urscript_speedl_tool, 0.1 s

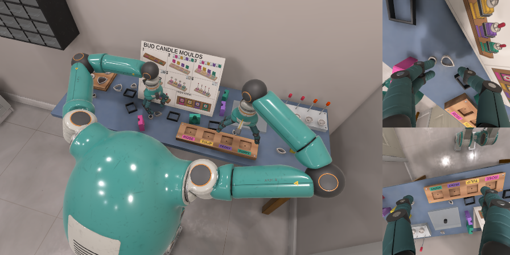R 197 718 453, 0 100 0, -92 0 40, 126, tips 0 -75 146, 12 74 147, -12 74 147. L -149 867 694, 0 100 0, 83 0 56, 44, tips 0 31 145, 12 -30 147, -12 -30 147. Base. Camera 929, 2 83 56, 100 -3 0

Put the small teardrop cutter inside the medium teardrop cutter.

speedl(in_tool([0.000, 0.000, 0.000, 0.00, 0.00, 0.00]), a=5) # right
rq_move(0) # right
set_thumb([0.000, 0.000, 0.000]) # right
set_index([0.000, 0.000, 0.000]) # right
set_middle([0.000, 0.000, 0.000]) # right
speedl(in_tool([0.000, -0.010, 0.011, 0.02, 0.01, 1.94]), a=5) # left
rq_move(166) # left
set_thumb([0.000, 0.000, 0.000]) # left
set_index([0.000, 0.000, 0.000]) # left
set_middle([0.000, 0.000, 0.000]) # left
set_base([0.000, 0.000, 0.00])
